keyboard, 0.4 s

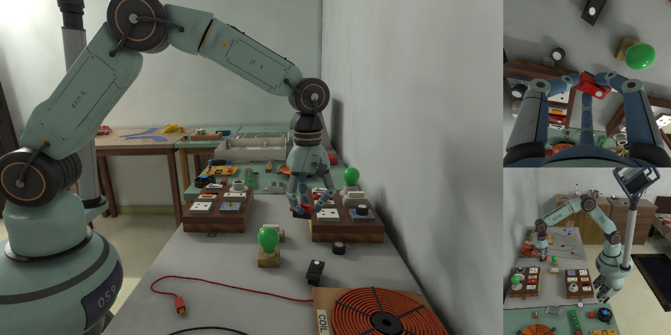R 117 294 631, 1 100 0, -92 0 40, 29, tips 0 -22 146, 20 11 146, -20 11 146. Base. Camera 416, -1 29 96, 100 5 0

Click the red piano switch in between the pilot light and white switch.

> a64 w68 q5 x15
